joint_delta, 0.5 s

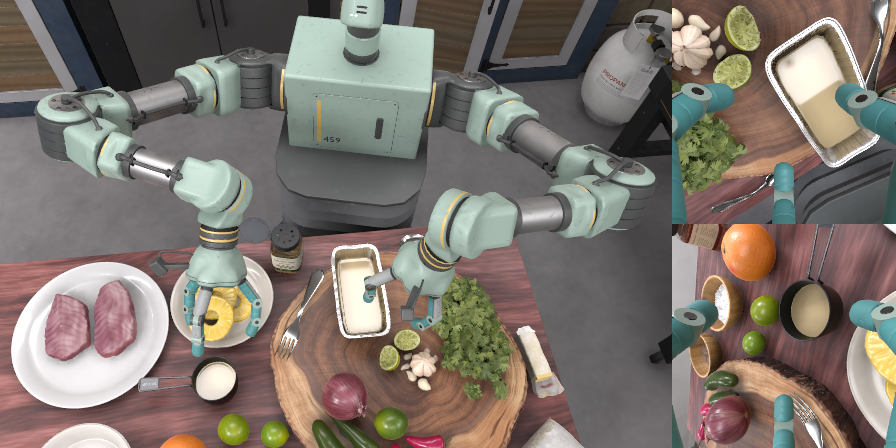R joints 115 44 -100 124 -144 95 62, 553 -182 136, 70 0 -71, -71 11 -70, 105, tips 0 -61 146, 52 30 146, -53 30 146. L joints 116 37 -89 102 -97 105 -42, 464 113 165, 5 -24 -97, 21 -95 24, 83, tips 0 50 147, 43 -24 147, -43 -25 146. Torso joints 271. Camera 845 38 1019, -51 -5 -86, -12 99 2

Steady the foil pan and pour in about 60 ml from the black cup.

R483506474502445466471501t500500500i500500500m500500500 L489501504504498487512501t500500500i500500500m500500500
